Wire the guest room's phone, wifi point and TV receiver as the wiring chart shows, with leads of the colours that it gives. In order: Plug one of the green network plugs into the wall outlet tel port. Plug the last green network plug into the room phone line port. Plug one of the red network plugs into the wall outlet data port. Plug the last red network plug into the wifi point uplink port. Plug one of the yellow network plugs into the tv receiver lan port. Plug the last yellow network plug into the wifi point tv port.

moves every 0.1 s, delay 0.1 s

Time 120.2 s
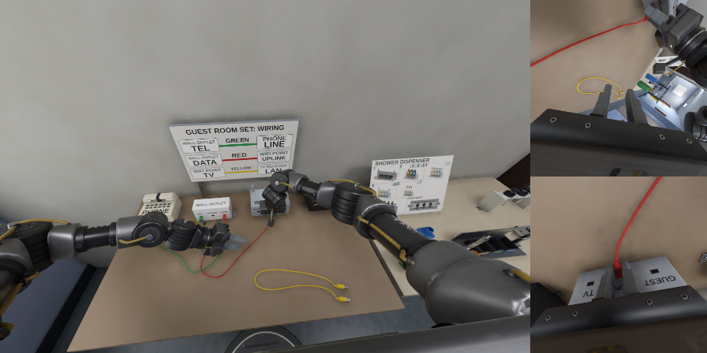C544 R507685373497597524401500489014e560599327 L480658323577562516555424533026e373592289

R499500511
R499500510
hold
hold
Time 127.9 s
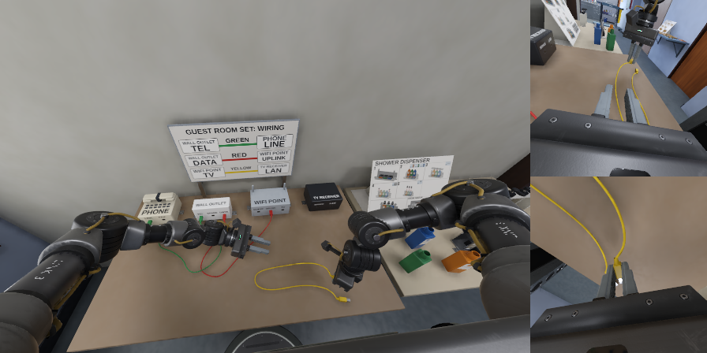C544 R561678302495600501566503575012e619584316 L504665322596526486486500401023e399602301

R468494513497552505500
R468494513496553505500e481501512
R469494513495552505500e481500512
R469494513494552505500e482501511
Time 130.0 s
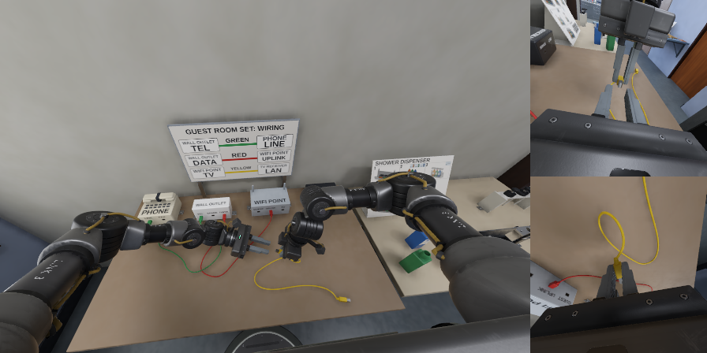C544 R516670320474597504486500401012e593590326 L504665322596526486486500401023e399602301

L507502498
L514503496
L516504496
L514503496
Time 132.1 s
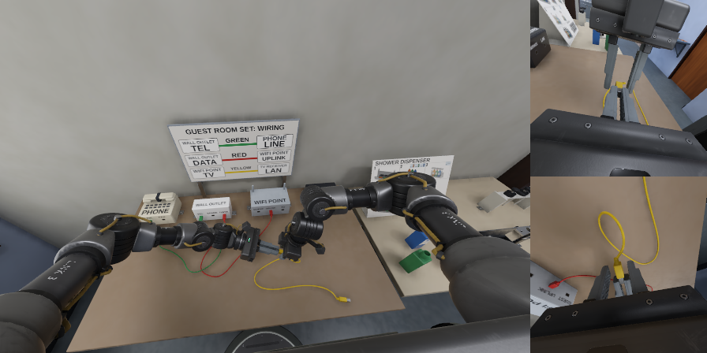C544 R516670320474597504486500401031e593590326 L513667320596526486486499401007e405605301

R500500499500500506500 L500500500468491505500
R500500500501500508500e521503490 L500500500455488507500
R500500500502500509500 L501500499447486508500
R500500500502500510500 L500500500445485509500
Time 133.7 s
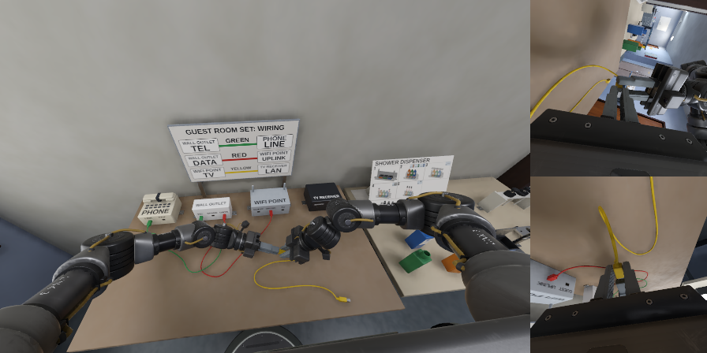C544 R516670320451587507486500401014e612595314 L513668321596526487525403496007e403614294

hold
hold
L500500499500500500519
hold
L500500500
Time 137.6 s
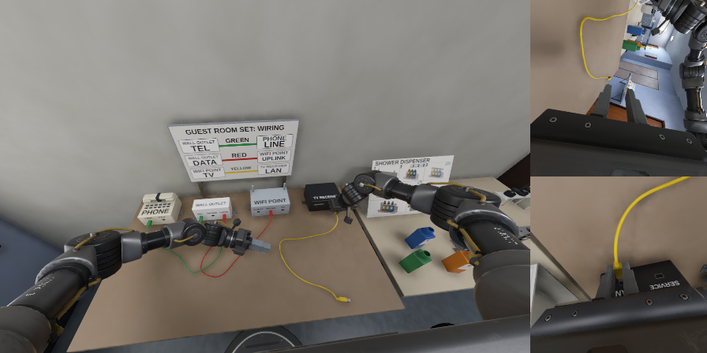C544 R584685377497597526401500489014e617589314 L504666322596526487525403496026e397611293

R500500507
R499499507
R499499508
R499500510
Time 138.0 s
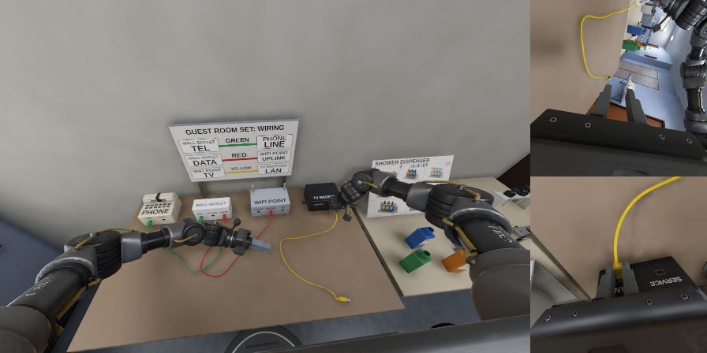C544 R584685380497597525401500489014e615589316 L504665322596526487525403496026e397611293

R499500511
R499500511
R499500511
R499500512
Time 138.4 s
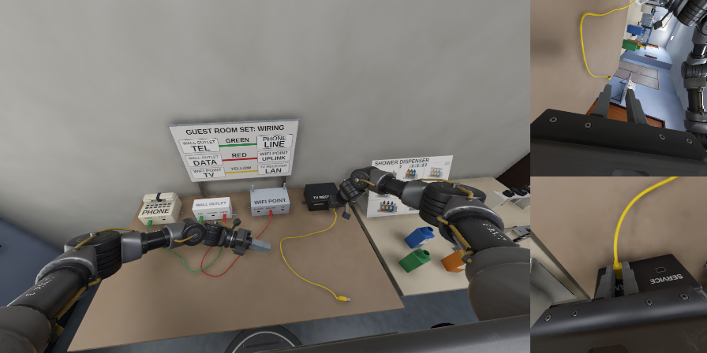C544 R584685382497597525401500489014e613589318 L504665322596526487525403496026e397611294

hold
hold
R500500503
R500500498
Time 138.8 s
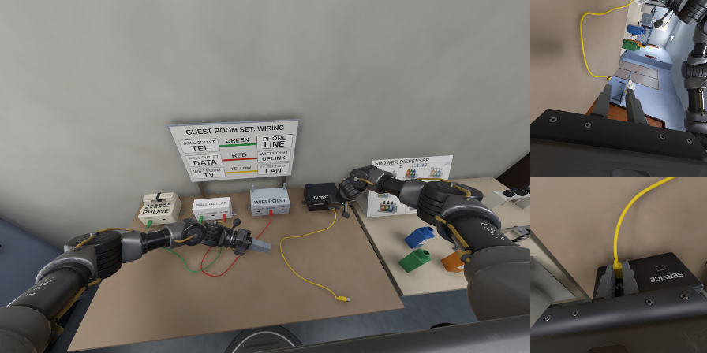C544 R584685382497597525401500489014e612589318 L504665322596526487525403496026e397611294

R500500497
hold
hold
R499499497500500500514
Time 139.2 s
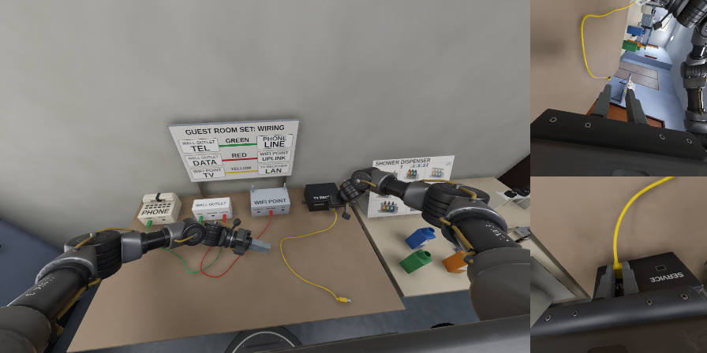C544 R584685381497596526401500489014e614589316 L504666322596526487525403496026e397611293

hold
R500499497
hold
R500499500 L500500500501500500497
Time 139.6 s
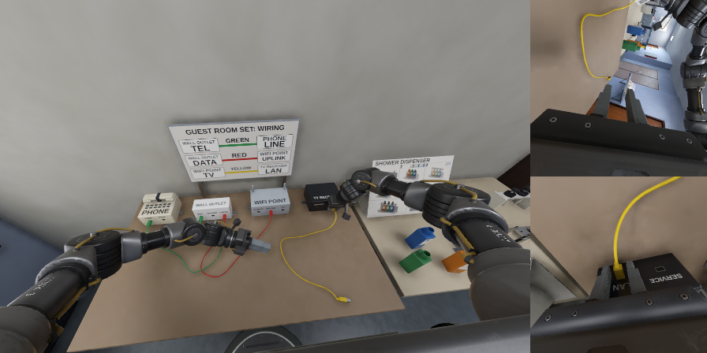C544 R584685381497596526401500489028e615589316 L504665322596526487525403496026e397611293

R500492497 L500500500507502499497
R500483492500497499500 L500500500516504498500
R499481482499485496500e516483496 L500500500527507496500
R497484472498470492500 L500499500536510494500
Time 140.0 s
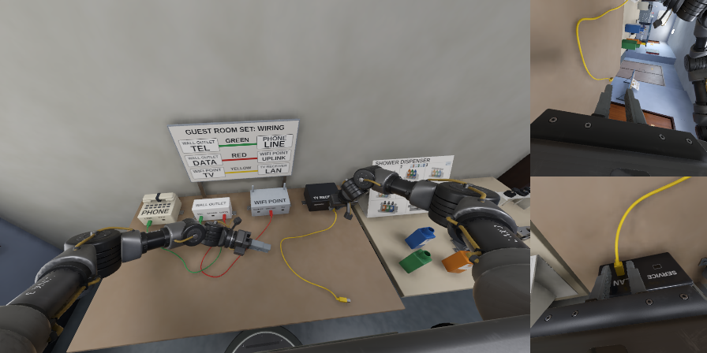C544 R584680377497597526402502481028e619586314 L504666322596526487522406474023e397610294

R496491466498459489500 L500500500542512494500
R495497464498453488500 L500500501546513493500
R494501463498450489500 L500500501548513492500
R493501463498448489500e509489496 L500500501549513492500
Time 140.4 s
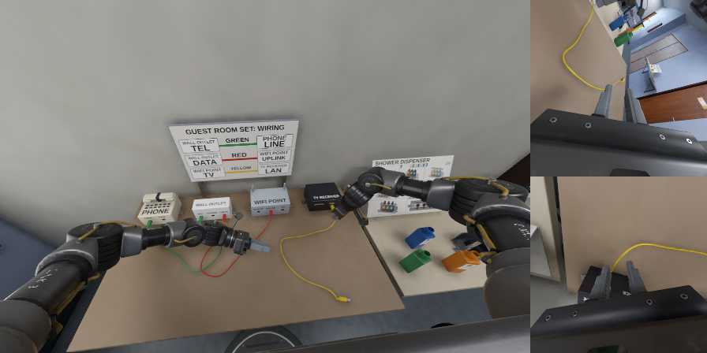C544 R582677363498598522434515426028e625581312 L504665322596526486505440420023e398606297

R494500463498448489500 L500500500545512493500
R493500463498448489500 L500500500539511494500
R494500463497448490500 L500500500528508496500
R494500463497449491500 L500500500518505497500
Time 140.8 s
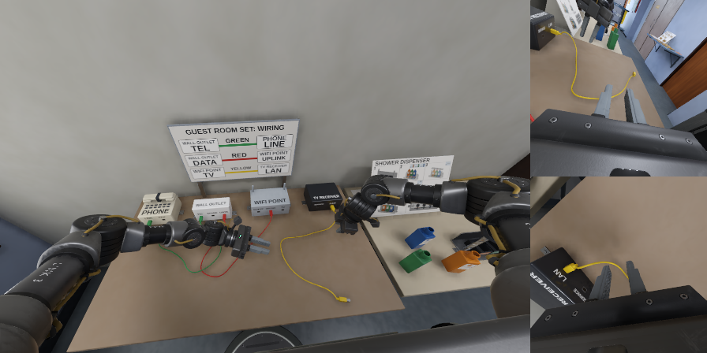C544 R580678347498598518505518402028e628577310 L504666322596526486488492401023e399603300

R494501464498449491500e503494499 L500500500509502498500
R493501464498449492500
R493500463497448492500 L500500499500500500500
R494500463497448493500 L500500499
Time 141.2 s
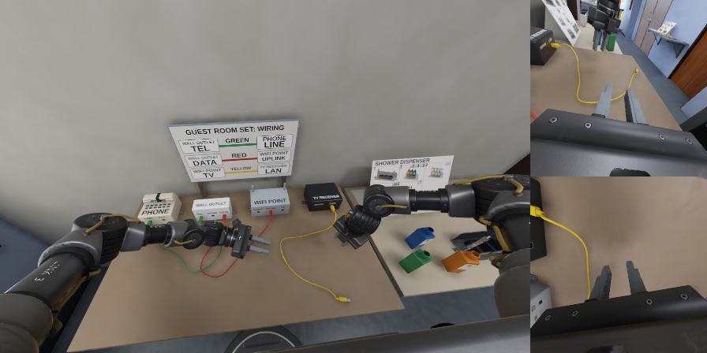C544 R577678332499599513571510431028e629576310 L504666322596525486486500401023e399603300

R494500463497448494500
R494500463497448494500e499499502
R494500463498448495500e497499503
R493500464498448495500
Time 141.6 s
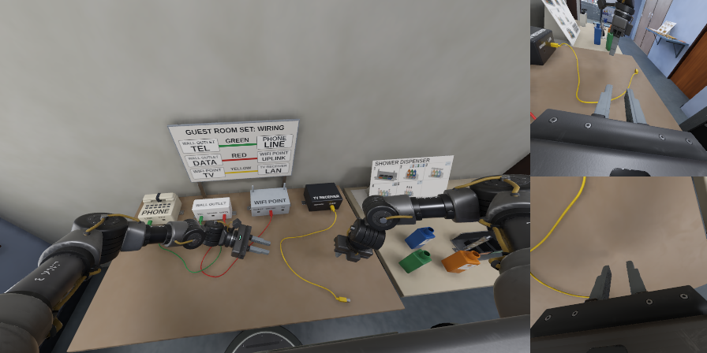C544 R575678317499600509600501498028e628576310 L504666322596526486486500401023e399603300

R493500464497448496500
R493500463497448496500
R494500463497448497500
R494500463497448498500e492508504
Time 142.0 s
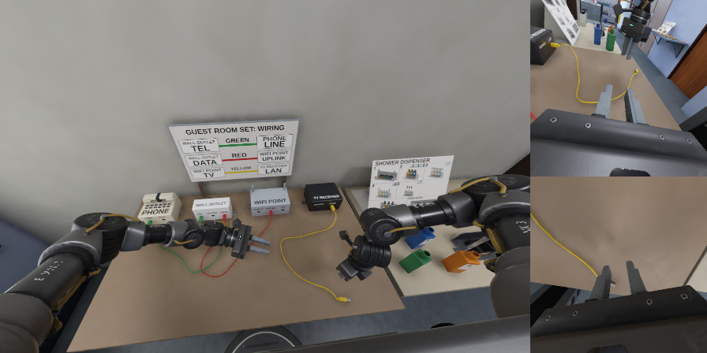C544 R572678302500600505574497567028e626579311 L504666322596526486486500401023e399603300

R495500466497451498500
R495501470497456499500
R496506477497467499500
R497510485498479500500
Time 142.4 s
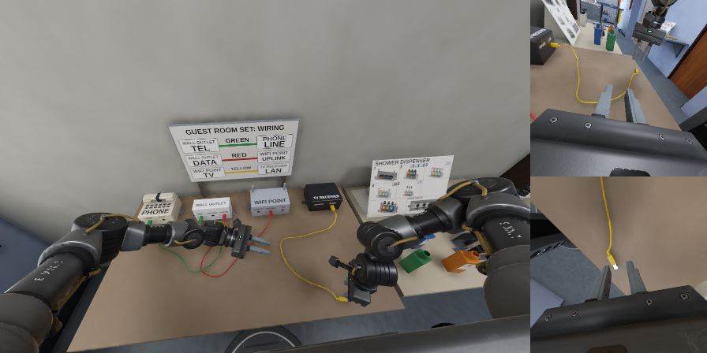C544 R571679289500600501522499598028e623583312 L504666322596526486486500401023e399603300

R499511493499490500500
R500509498
R500506500
R500503500
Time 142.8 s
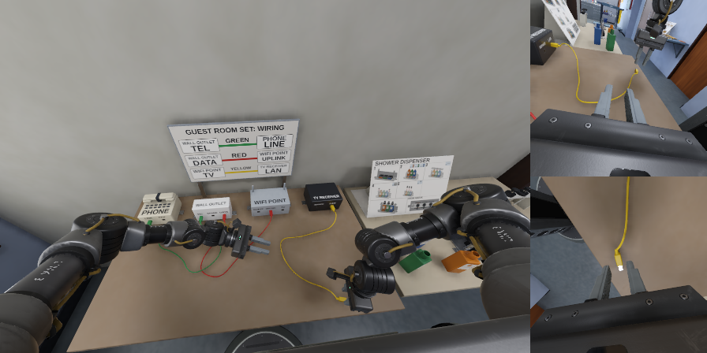C544 R570682288500600500513500599028e623586311 L504666322596526486486500401023e399603300

hold
hold
R499507500
R499514500
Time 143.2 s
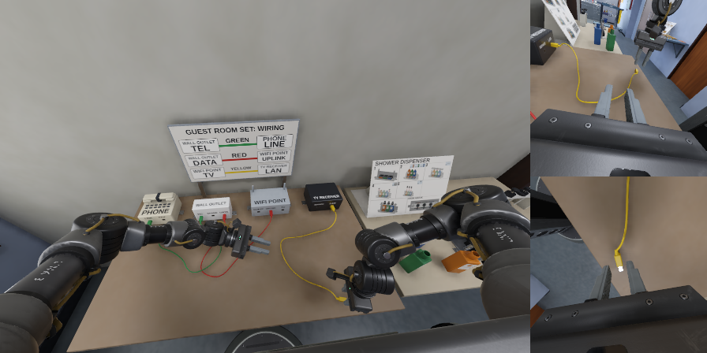C544 R570684288500600500513500599028e623587311 L504666322596526486486500401023e399603300

R499518500
R499516500
R499513499
R500509500
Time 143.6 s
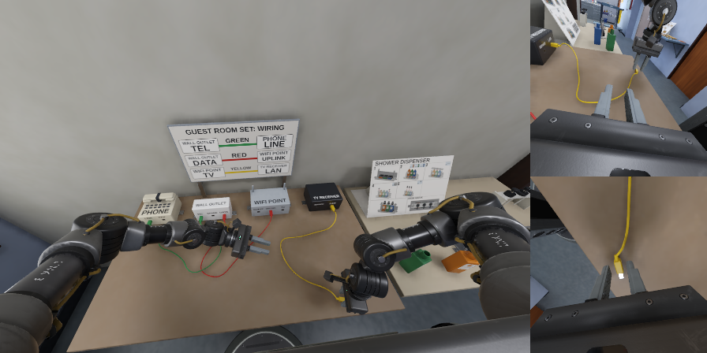C544 R570690288500600500513500599028e623591309 L504666322596526486486500401023e399603300

R500507500
R500506500
hold
R500501500
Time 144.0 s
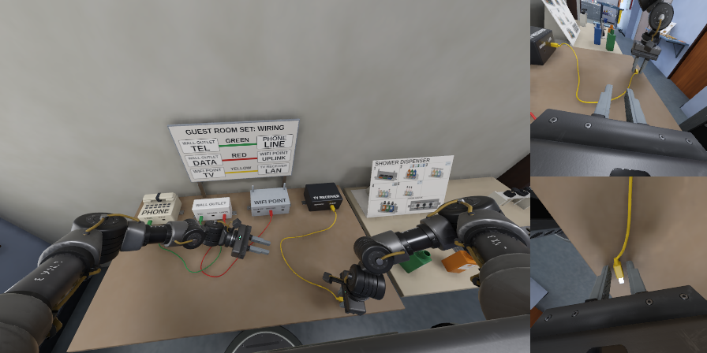C544 R570693288500600500513500599028e623593308 L504666322596526486486500401023e399603300

hold
R500500500500500500472
hold
hold
hold
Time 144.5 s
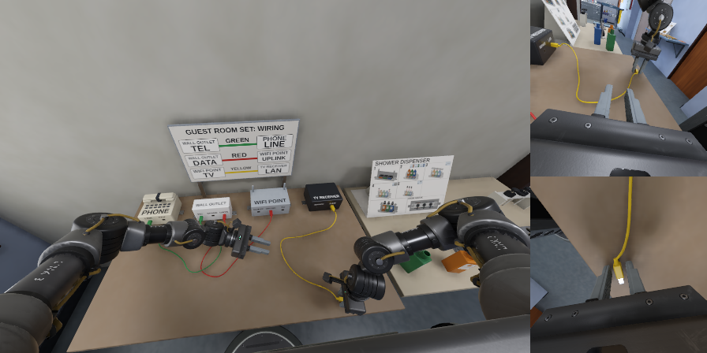C544 R570693288500600500513500599013e623593308 L504666322596526486486500401023e399603300

hold
hold
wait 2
R500490499e498493505
R498480500500502500500e497487510
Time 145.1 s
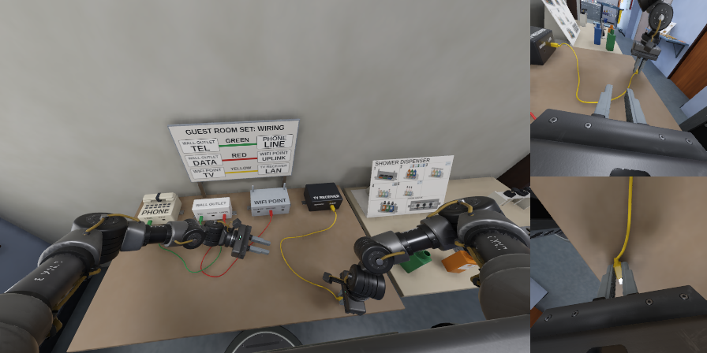C544 R570692287500600500513500599012e623592308 L504666322596526486486500401023e399603300

R492470505500512501500e493482515
R485466509500525502500e488481520
R478474514500538503500e482485521
R473486517499547503500
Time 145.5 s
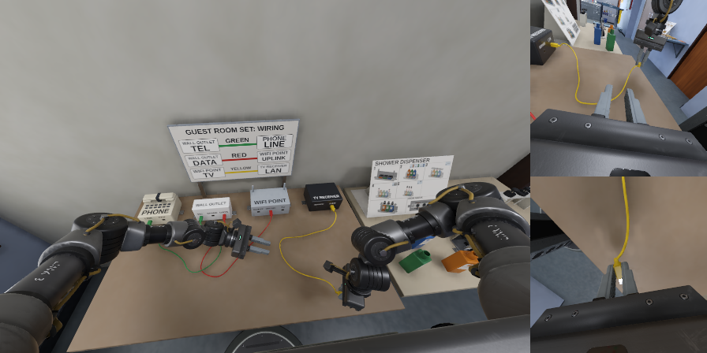C544 R565679291497600501544501590012e619584315 L504665322596526486486500401023e399603300

R470493519498551504500
R469494519497552505500
R470494518497551505500
R470494519496552505500e481496512
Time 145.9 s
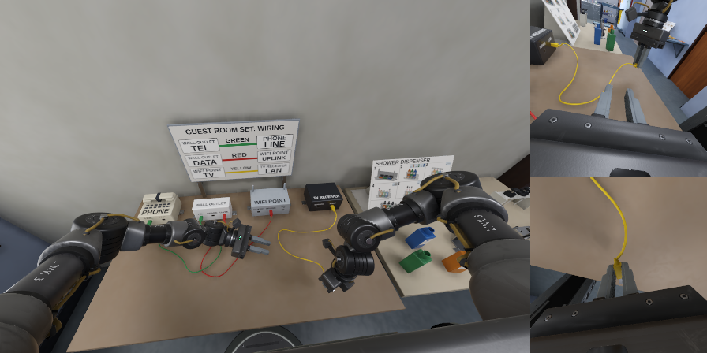C544 R552677298491600501592508537012e611583321 L504665322596526486486500401023e399603300

R469494519495552505500e482495512
R469493519495552505500e483498510
R469494519494552505500e484499509
R470494518493552506500e485498508
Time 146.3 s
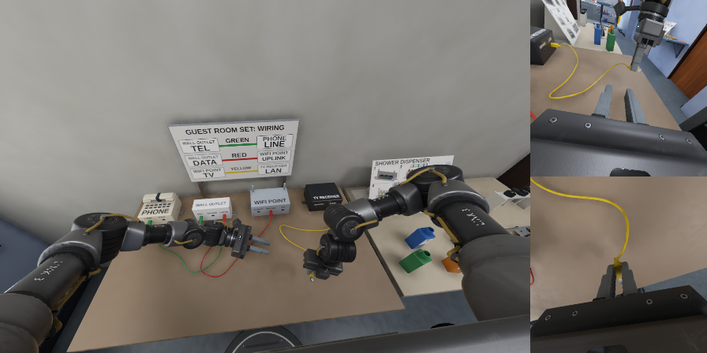C544 R539674306485599502592514465012e603582325 L504666322596526486486500401023e399603300

R470493519492552506500e485499507
R471493518491551506500e486501505
R470494518491550506500
R471494518490548506500
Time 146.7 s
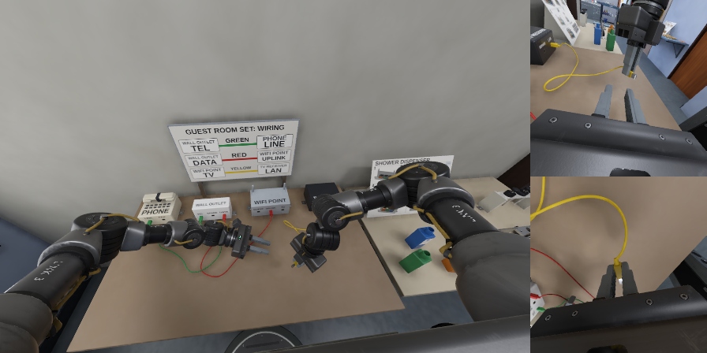C544 R527672314479598503543512411012e597583328 L504666322596526486486500401023e399603300

R475495515491542505500
R481496512493533504500
R487497508495523503500
R492498505497514502500
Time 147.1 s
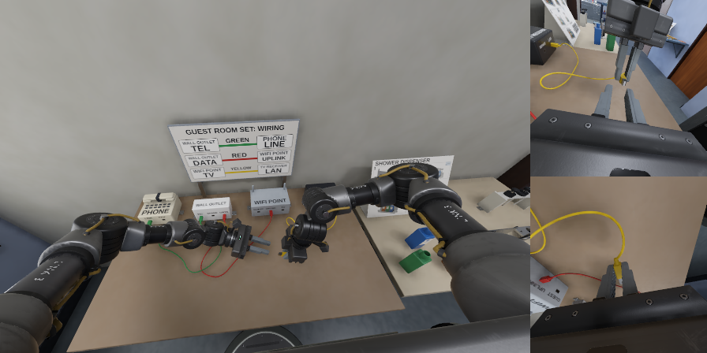C544 R518670319475597504495502400012e593584328 L504666322596526486486500401023e399603300

R495499503498508501500
R497499502499505501500
R498499501499503501500
hold
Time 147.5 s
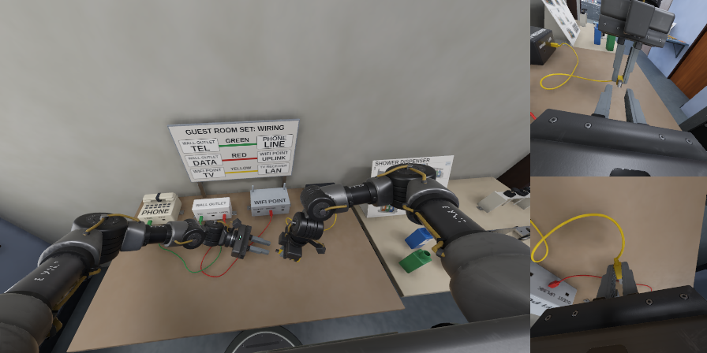C544 R517670320474596504486500401012e593585328 L504666322596526486486500401023e399603300

hold
hold
L507501498
L513503497501500501500
L516503496
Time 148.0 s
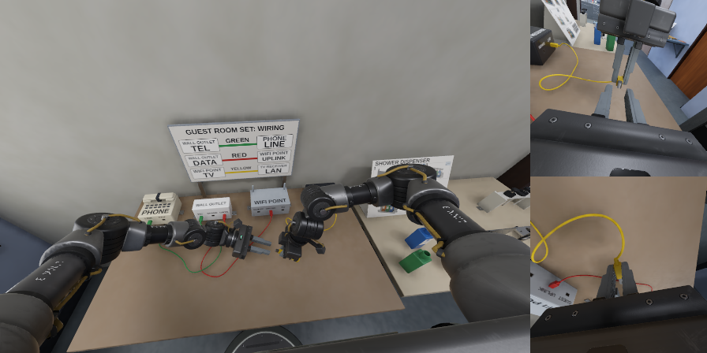C544 R517670320474596504486500401012e593585328 L507666322596526486486500401023e401603301

L514503497
L512502497
L509501498
L505501499
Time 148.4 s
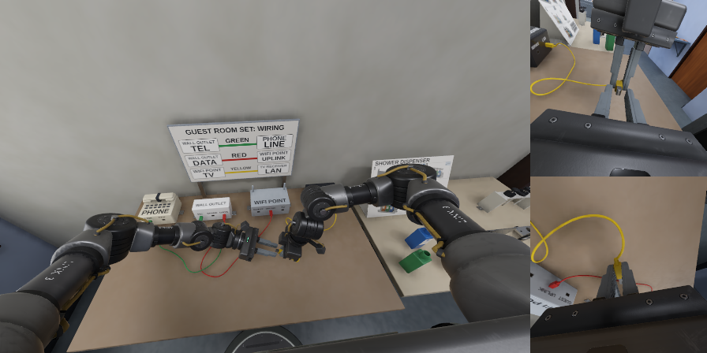C544 R517670320474596504486500401012e592585328 L512667321595527486486500401023e404605301

hold
hold
L500499500500500500477
hold
hold
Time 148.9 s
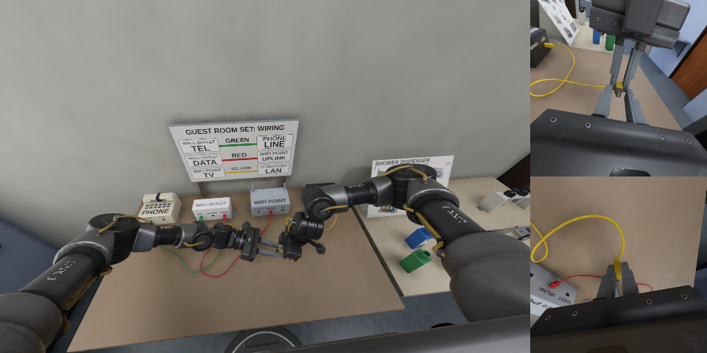C544 R517670320474596504486500401012e593585328 L513667321595527486486500401018e405605301

L500500499
R500500500500500500519
hold
hold
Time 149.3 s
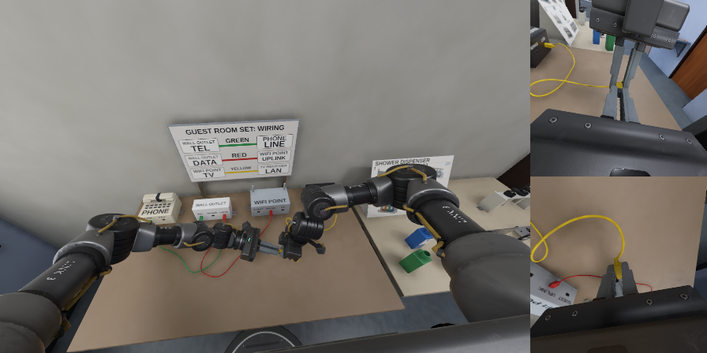C544 R517670320474596504486500401018e593585328 L513667320595527486486500401007e405605301

L500500500
L500500500497499500500
R500500499500500502500 L500500500483495502500
R500500499501500506500 L500500500467491505500
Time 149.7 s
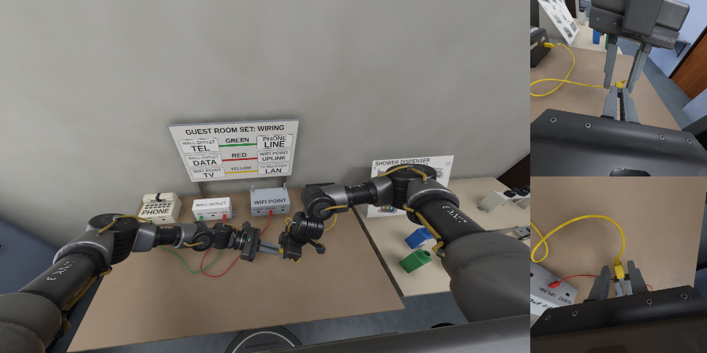C544 R517670320474596504486500401031e593585328 L513667320596526486487496401007e404606301

R500500500502500508500 L500500500455487507500
R500500500502500509500e524506488 L500500500449486508500
R500500500502500510500 L500500499445485509500
R500500500501500510500 L500500500446485509500
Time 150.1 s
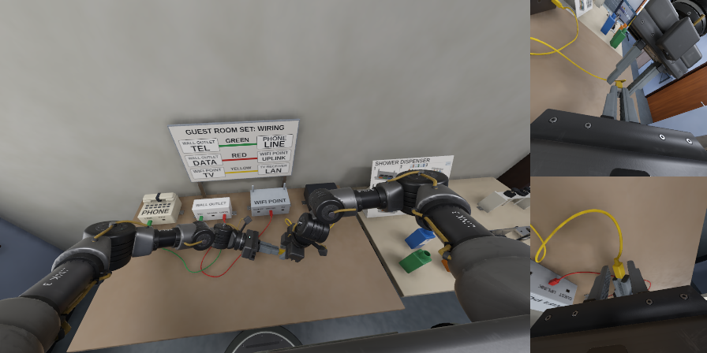C544 R516670320463593506486500401031e603588323 L513667321596526486507436424007e403610297

R499500500501500509500 L500500500449486508500
R499500500501500508500 L500500500456488506500
R500500500501500506500 L500499500468491505500
R500499500501500504500 L500500500481495503500
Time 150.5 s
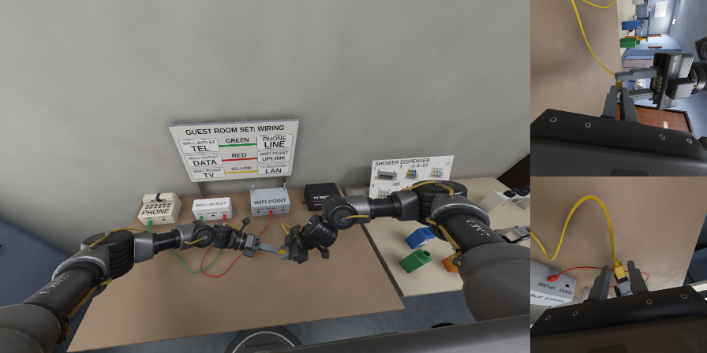C544 R516670320452588507486500401031e610591318 L513668320596526487524404484007e403614293

L500500500491498501500
hold
hold
R500500500500500500469
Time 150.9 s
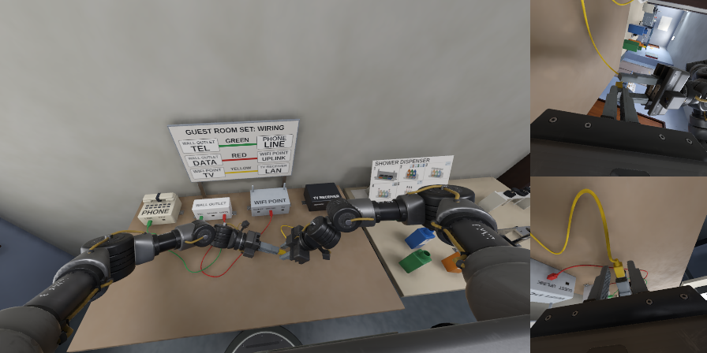C544 R516670320450586507486500401031e611592317 L513668320596526486526403497007e404615293

hold
hold
hold
hold
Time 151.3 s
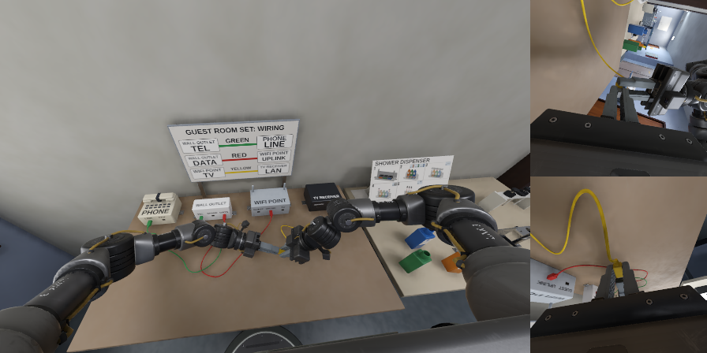C544 R516670320450586507486500401014e611592317 L513668321596526486526403496007e403615293

hold
hold
hold
L500499499500500500519
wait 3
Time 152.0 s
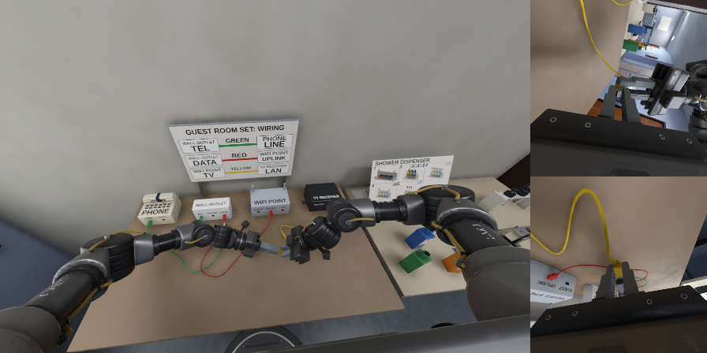C544 R516670320450586507486500401014e611592317 L513667320596526486526403496026e403615293

hold
hold
L495499501
L486496502
R500501504498504499500 L480495503e484490501
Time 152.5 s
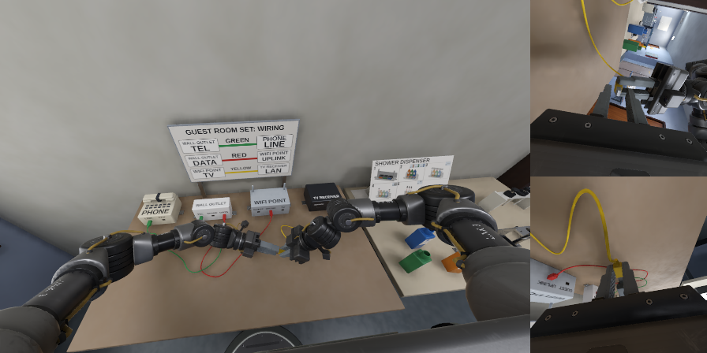C544 R516670320450586507486500401014e611592317 L510667321596526486526403496026e401614293

R501504511496511497500 L480495503e484490501
R503507521493521494500 L485496503e489494500
R505511532491531491500
R506514540490539490500
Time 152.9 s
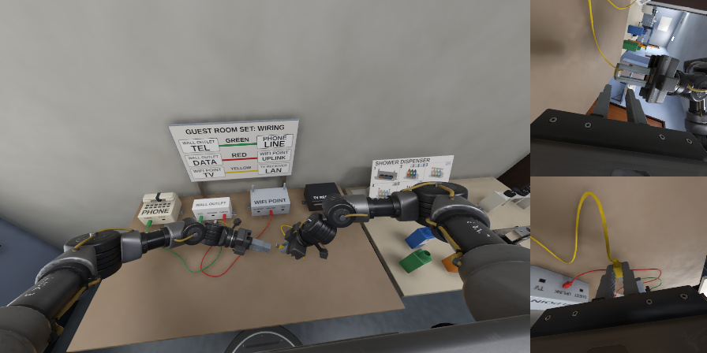C544 R518672328459591512459493409014e606591321 L504665322596526486526403496026e397611293

R507515545491545490500e462498518
R508515547493548490500
R508514547496549491500
R506513545499544493500
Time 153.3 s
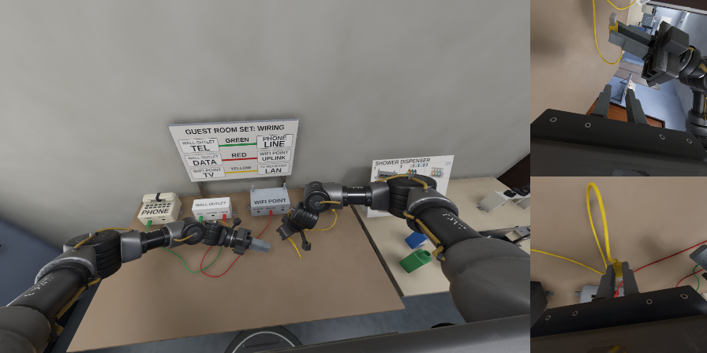C544 R520679347483596521411494455014e590591326 L504665322596526486526403496026e397611293

R504513542502534495500
R503511536502523496500
R501509527501511498500
R500506517501504499500
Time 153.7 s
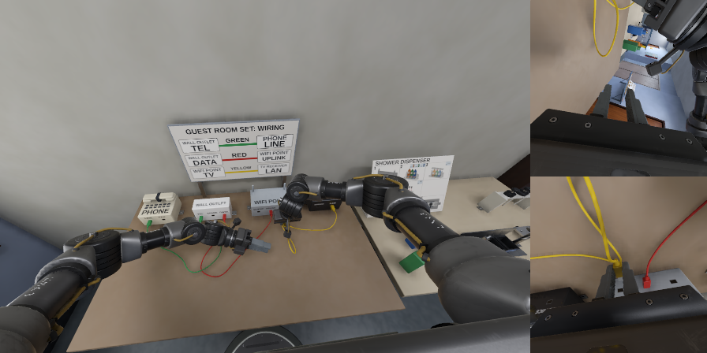C544 R521683362497597525401500489014e578594328 L504665322596526486526403496026e397611293

R500504510e494497502
R499502506 L500499499
R499500504
R500500502
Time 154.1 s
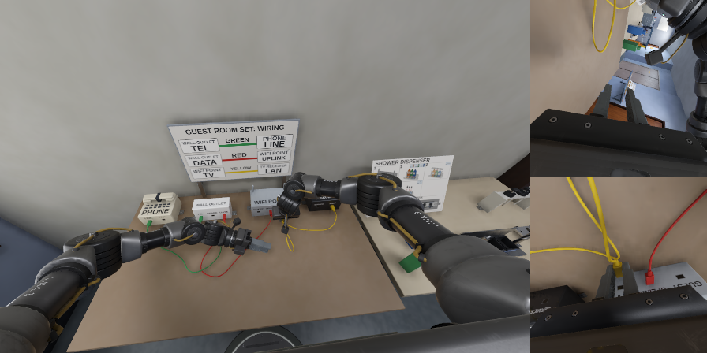C544 R521685365498597526401500490014e576593329 L504665322596526486526403496026e397611293

hold
hold
L500500500
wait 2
R503500504
R505500509
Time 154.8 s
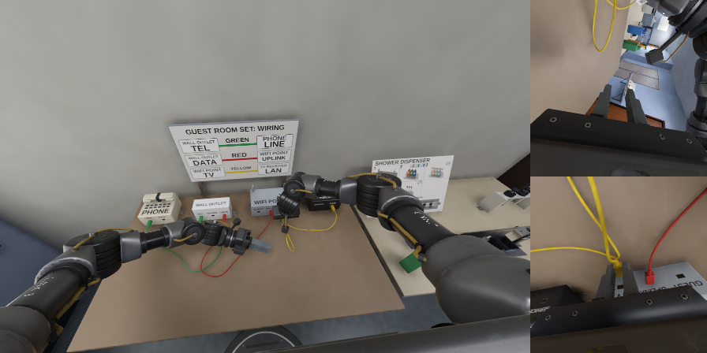C544 R521685365498596526401500489014e576593329 L504665322596526486526403496026e397611293

R505500512
R502499511
R501499509
R500500508
